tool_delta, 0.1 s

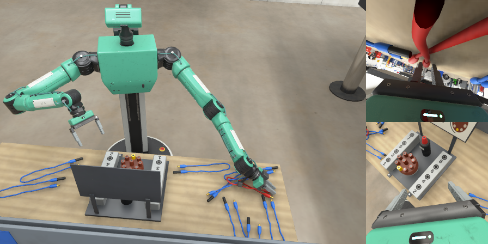R -399 991 991, 41 82 -40, -70 0 -71, 110. L 503 1201 867, 78 56 -27, 22 17 96, 23. Base. Camera 1219, 3 66 75, 100 -4 0

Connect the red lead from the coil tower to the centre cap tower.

R500499500 L505501495500500500501 B500500500
